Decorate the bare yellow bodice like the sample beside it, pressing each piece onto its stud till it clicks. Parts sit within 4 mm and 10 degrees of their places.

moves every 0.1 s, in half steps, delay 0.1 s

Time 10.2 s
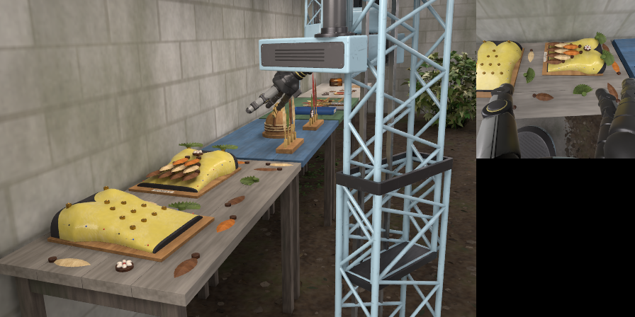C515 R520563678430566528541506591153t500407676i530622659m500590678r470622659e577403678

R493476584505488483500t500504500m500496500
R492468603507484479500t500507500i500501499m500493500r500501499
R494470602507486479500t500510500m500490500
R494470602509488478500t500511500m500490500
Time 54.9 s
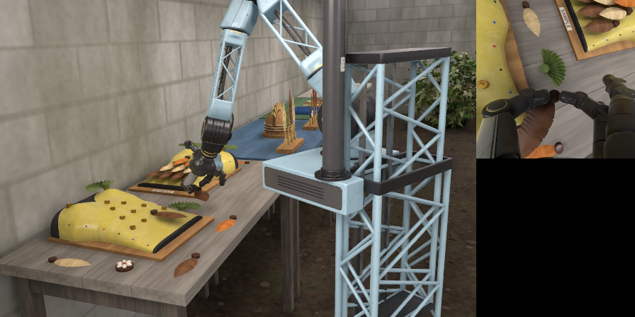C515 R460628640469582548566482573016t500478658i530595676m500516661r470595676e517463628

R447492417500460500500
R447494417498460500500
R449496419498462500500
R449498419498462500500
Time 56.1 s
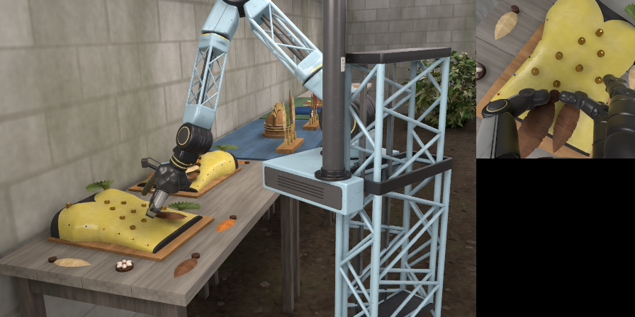C515 R428629590444582511494482598016t500478658i530595676m500516661r470595676e502468619

Rt500510495i500497501m500482489r500497501
Rt500507497i500497501m500487493
Ri500499501r500499500
Ri500514493r500513493
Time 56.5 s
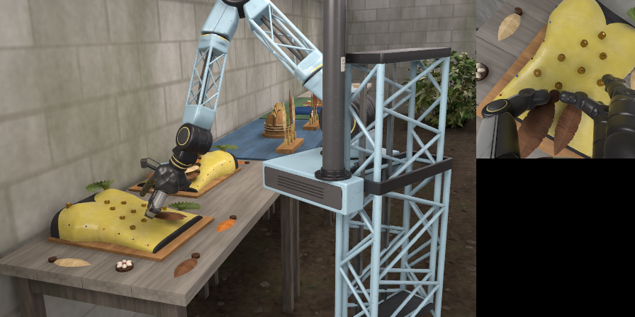C515 R427629590443582510493483598016t500477659i530593677m500516661r470593677e503469620

Rr500514493
Ri500514492r500514493
Ri500513491r500513492
Ri500513491r500513491
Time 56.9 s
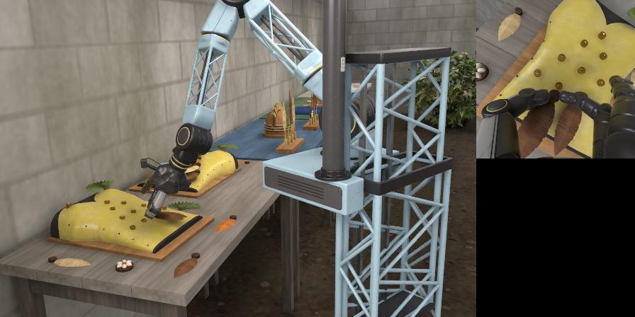C515 R427629590443582510493483598016t500477659i530606670m500516661r470605670e503469620

Ri500513491r500513491
Ri500509493r500510493
Ri500507494r500507494
hold
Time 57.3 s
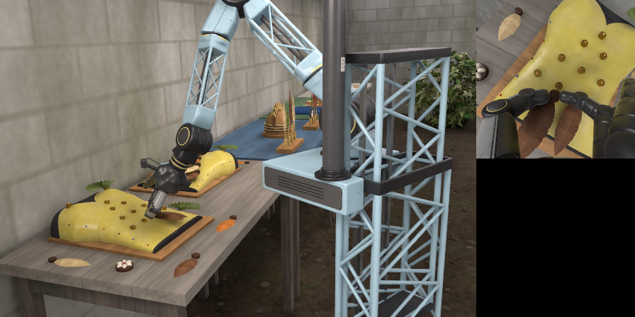C515 R427629590443582510493483598016t500477659i530623659m500516661r470621660e503469620

hold
R483506511500498500500
R469510519500496500500
R469512519
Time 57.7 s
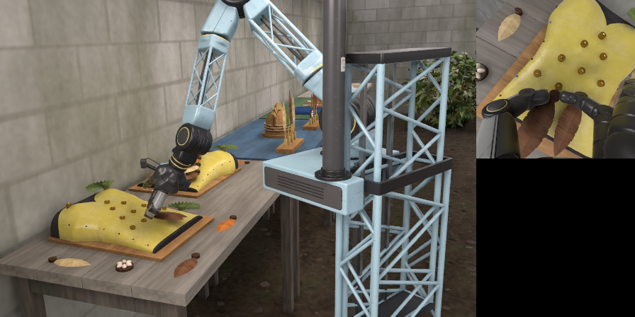C515 R426629590443581510493483598016t500477659i530623658m500516661r470624657e502469621

R479512511500498500500
R491510505e490514514
R498512502e492514513
R500512500e493512509
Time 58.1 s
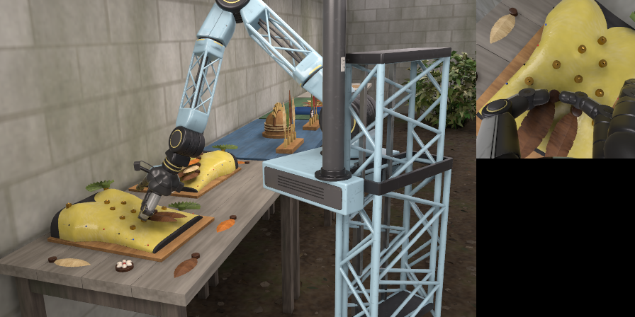C515 R421632593443582509491483598016t500477659i530623658m500516661r470624657e500473623

R500510500e495510505
R500506500e495506505
R500504500e497504505
Re498502502
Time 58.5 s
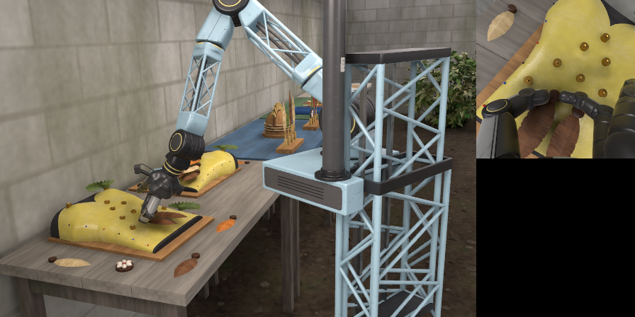C515 R421634593443582509491483598016t500477659i530623658m500516661r470624657e498475624

hold
hold
R500506500
R500510500
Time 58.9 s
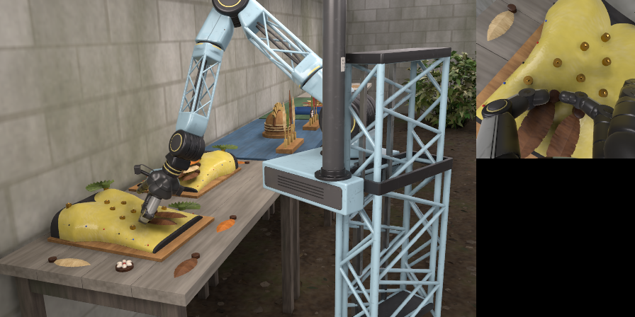C515 R421635593443582509491483598016t500477659i530623658m500516661r470624657e498475625

R502514500
R502518500
R502520500i500505495r500501499
R500522502
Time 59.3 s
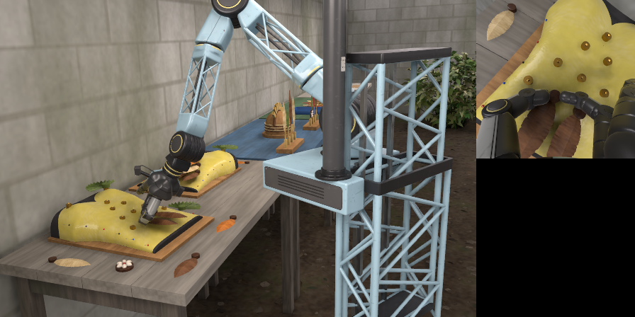C515 R421635593442581509491483598016t500478658i530623658m500517660r470624657e497476625

hold
R502520502
R502510502
R502500502
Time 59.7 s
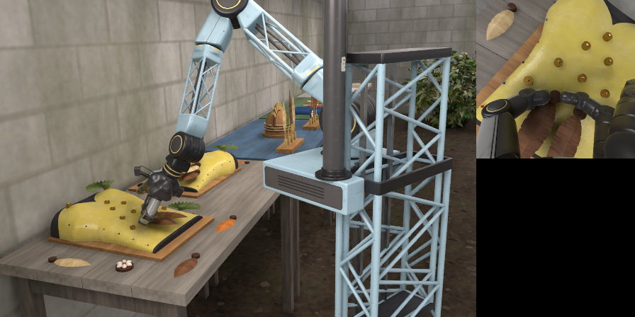C515 R421636593443581509491482598017t500478657i530625657m500518659r470625656e497477625

R502494502
R502490500
R500490500
hold
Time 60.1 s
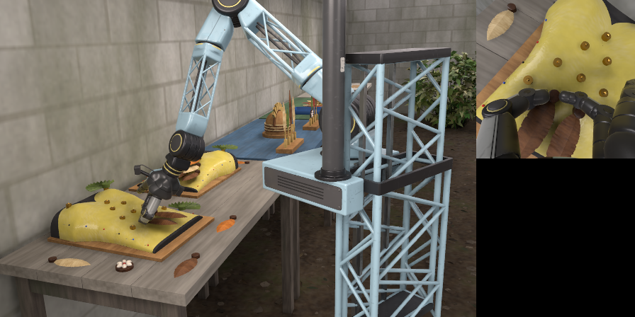C515 R421635593443582509491483598016t500477659i530625657m500516661r470625656e498475625

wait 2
R500496500t500506497i500503497m500490494
R500498500t500502499i500501499m500497498
Rt500499500i500501500m500501500
Ri500501500
R502496500t500498500m500502500
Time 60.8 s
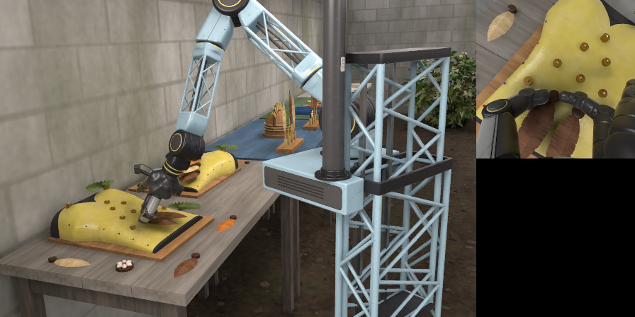C515 R421634593443581509491483598016t500477659i530624657m500516661r470625656e498475625

R502494500m500502500
R502486500t500497500i500499501m500505500
R502480498t500495499m500508499r500500501
R509478493500506500500t500492499m500510499
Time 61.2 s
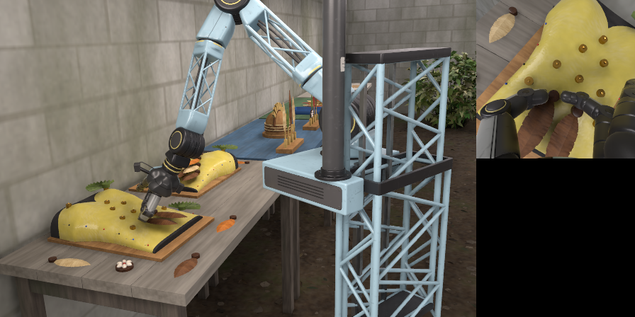C515 R421632593443582509491483598022t500475659i530624658m500520661r470625656e500473624

R516480485500512498500r500499501
R522482474500520498500t500497500
R531486467500528500500
R537492464500532500500t500501500
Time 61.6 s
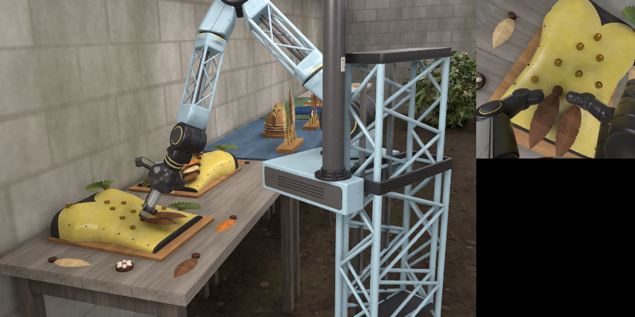C515 R425628589445582515502483599037t500468658i530625657m500528660r470625657e501468617

R537496464500532498500
R537500462502532498500
R537502462502532498500
R537504462500532498500
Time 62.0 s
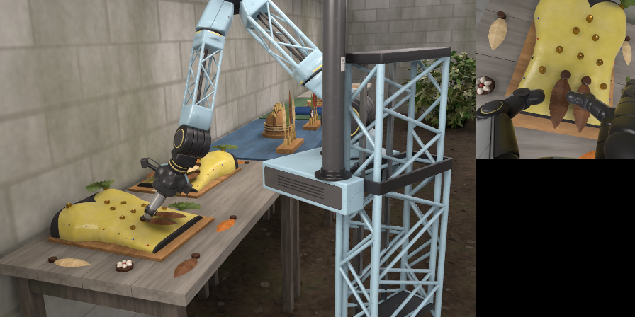C515 R433627582450582528525483595036t500469658i530625657m500528660r470625657e499467606

R539506464500534498500
R539508464500534498500
R537510462500532498500
R535510462500532498500
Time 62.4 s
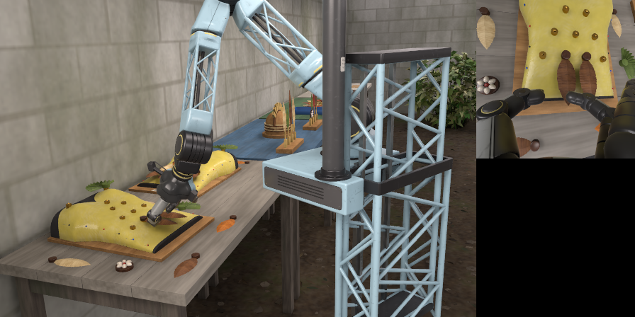C515 R441628574459583539548483586036t500469658i530625657m500528660r470625657e494468597

R537510462500532498500
R537512462500532498500e471524472
R537512464500532498500
R537512464500532498500
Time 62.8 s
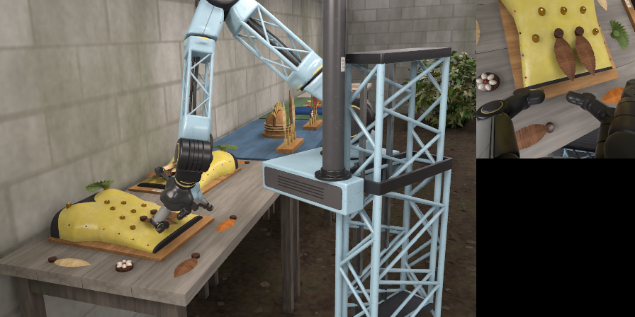C515 R449631566470583547567483572036t500469658i530625657m500528660r470625657e488472590

R537512462500532500500
R537514462500532500500
R535514464500530498500
R535512464500530498500
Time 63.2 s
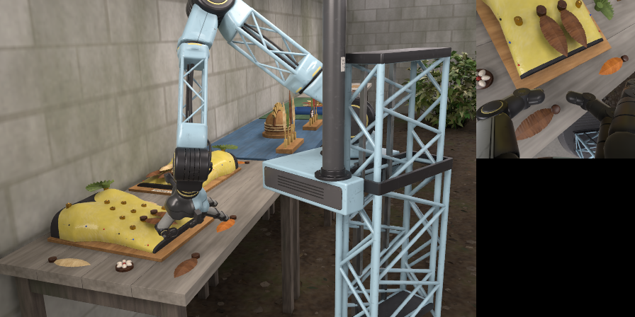C515 R458633558482583553583483554036t500469658i530625657m500528660r470625657e483477583

R535512464498530498500
R534512468498530498500
R530510473500526498500
R518506483500514500500
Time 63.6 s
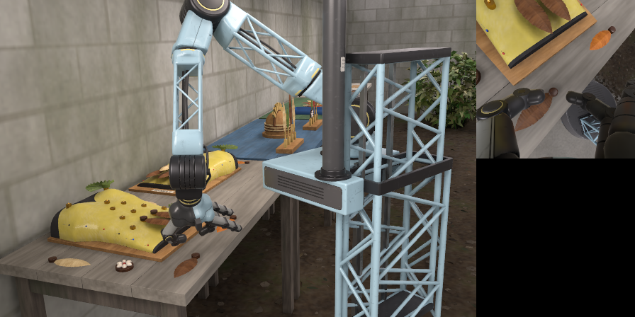C515 R465636551495583555592483534036t500469658i530625657m500528660r470625657e479482578

R505502493500504500500
hold
hold
R499526518
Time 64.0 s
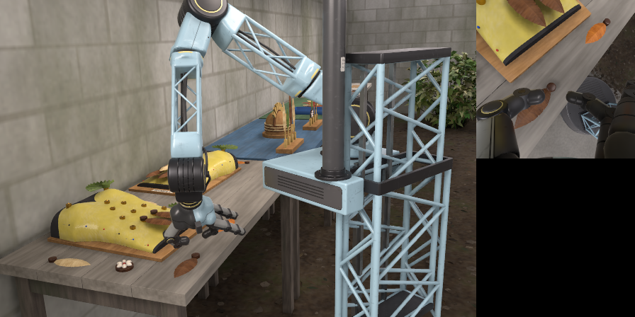C515 R467636550498583555594483530036t500469658i530625657m500528660r470625657e478483576

R497550533
R496556527
R500544510
R502530502
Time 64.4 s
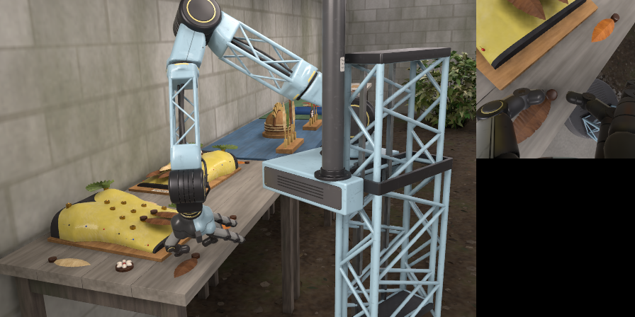C515 R466646554498583555594482530036t500469658i530625657m500528660r470625657e474489577

R500520500
R500510500
hold
hold
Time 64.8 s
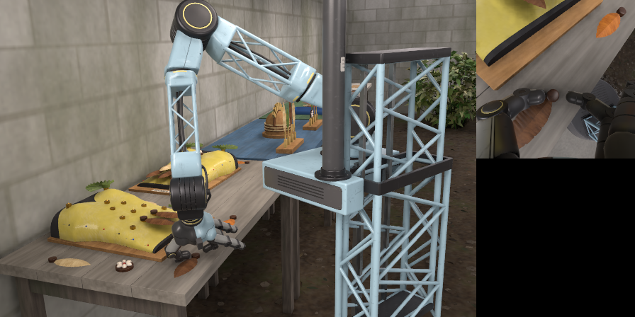C515 R466650554497583555594483531036t500470657i530625657m500528660r470625657e471493576

R500502500t500501501m500498500
Rt500504501m500495500
Rm500495500
Rt500504501m500495500
Rt500503500m500495500
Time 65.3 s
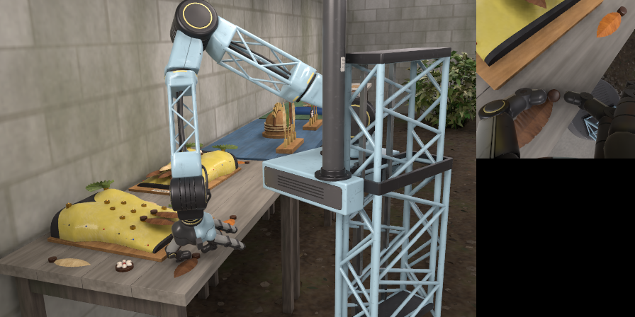C515 R466650554497584555594483531028t500473658i530625657m500524660r470625657e471493576

Rt500503500m500495500
Rt500503500m500495500
Rt500503500m500495500
Rt500504500m500495500
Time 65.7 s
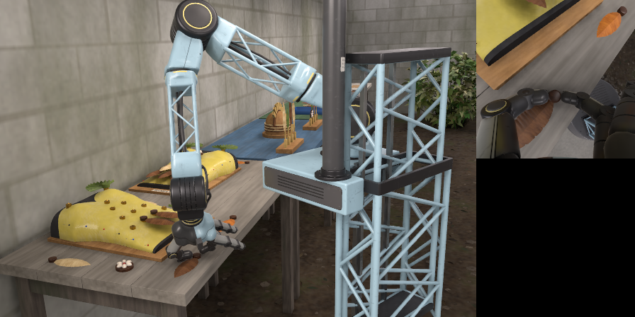C515 R466650554497584555594483531019t500476658i530625657m500518660r470625657e471493576

Rt500504500m500495500
Rt500502499m500495497r500499501
Ri500498502r500496504
R500500502i500497503r500495505
R500490502t500502498i500496503m500494497r500494505
R500478502500498500500t500504498i500496503m500493497r500497502
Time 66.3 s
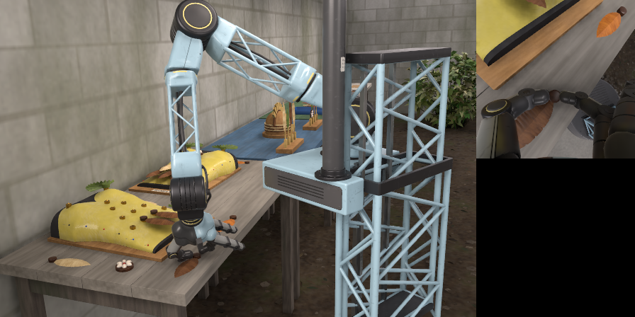C515 R466650554497583555594483531017t500477658i530623658m500517660r470622659e471493576

R491466505500490500500t500505498i500496503m500492497r500497502
R481460511500480500500i500492506m500492496r500493505
R472462516500470500500t500507497i500492506m500491495r500492506
R467466519500464500500i500492506m500490495r500492505
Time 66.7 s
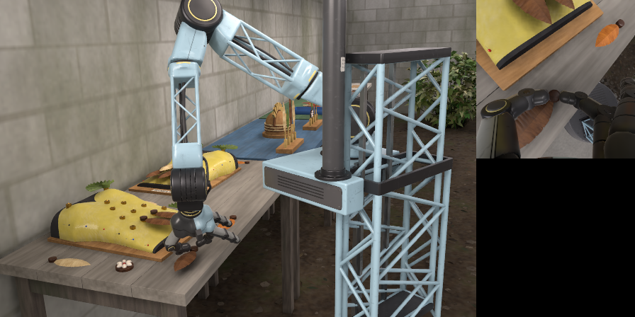C515 R464643556493584555591483538016t500477658i530617663m500516660r470617663e475487578

R463468520500462500500t500508497i500493505m500489495r500493505
R461468520500462500500t500508496m500488494r500494503
R463470520500462502500i500498501m500487494
R463470522500462502500t500509496m500486493r500499501
